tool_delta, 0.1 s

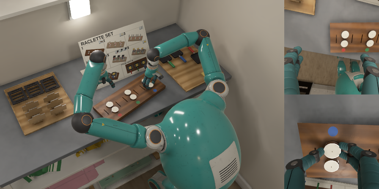R 106 1384 1252, -1 100 0, -67 0 -74, 30, tips 0 -24 145, 12 23 146, -12 23 146. L -156 1216 1035, 0 100 0, 77 0 64, 126, tips 0 75 145, 12 -74 147, -12 -74 147. Base. Camera 1431, 3 76 65, 100 -4 0

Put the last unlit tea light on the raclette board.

R500500493500500500485t500513496i500490497m500490497
